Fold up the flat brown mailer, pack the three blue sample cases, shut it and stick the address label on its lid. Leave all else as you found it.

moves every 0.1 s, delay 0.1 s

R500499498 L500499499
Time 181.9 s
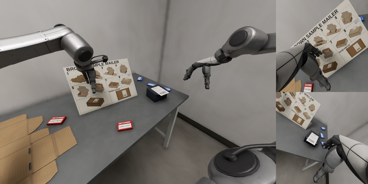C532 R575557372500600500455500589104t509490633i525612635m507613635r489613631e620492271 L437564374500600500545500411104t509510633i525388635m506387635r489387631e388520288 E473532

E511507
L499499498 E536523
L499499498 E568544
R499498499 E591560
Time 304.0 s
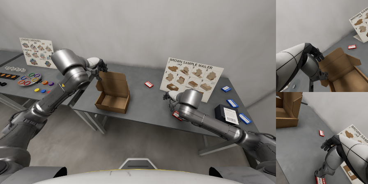C550 R550641347500600500480500598082t511502634i525600636m507600635r489601631e623610271 L445595369505598521480521404048t513481634i525417635m507417635r489416631e375603295 E500550

B504427527
B504430525
B504434524
B504438523
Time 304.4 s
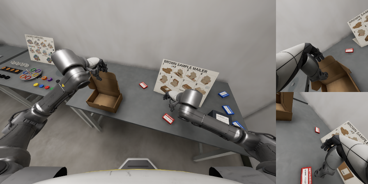C550 R550641347500600500480500598082t511502634i525600636m507600635r489601631e623610271 L445595369505598521480521404048t513481634i525417635m507417635r489416631e375603295 E500550

B503443522
B503448519
B502454517
B502461514
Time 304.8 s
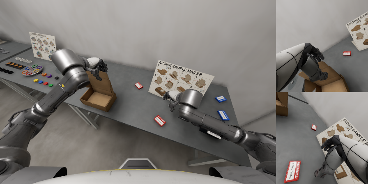C550 R550641347500600500480500598082t511502634i525600636m507600635r489601631e623610271 L445595369505598521480521404048t513481634i525417635m507417635r489416631e376603295 E500550

B501469512
B501476509
B501484506
B501491503
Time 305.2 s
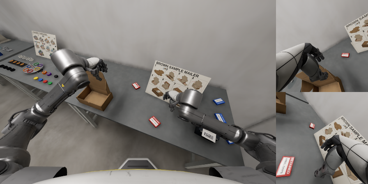C550 R549641347500600500480500598082t511502634i525600636m507600635r489601631e624610272 L444595369504598520480521404048t513481634i525417635m507417635r489416631e376603294 E500550

hold
hold
hold
hold
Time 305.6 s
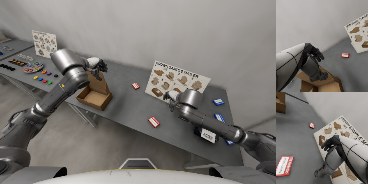C550 R550641347500600500480500598082t511502634i525600636m507600635r489601631e626610272 L445595369505598520480521404048t513481634i525417635m507417635r489416631e378603294 E500550

hold
R505499499t500501500
R526495496t501503500i500497500m500497500r500497500
R549491492500499500500t500505500i500498500m500499500
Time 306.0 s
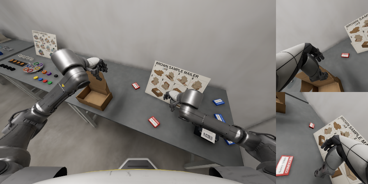C550 R551641346500600500479500598082t511502634i525600636m507600635r489600631e627610271 L445595369505598520480521404048t513481634i525417635m507417635r489416631e378603294 E500550

R563489490t501513500i500493500m500496500
R566489490t500501500i500498500m500498500
R565489491m500499500
R564489492500499500500i500502500
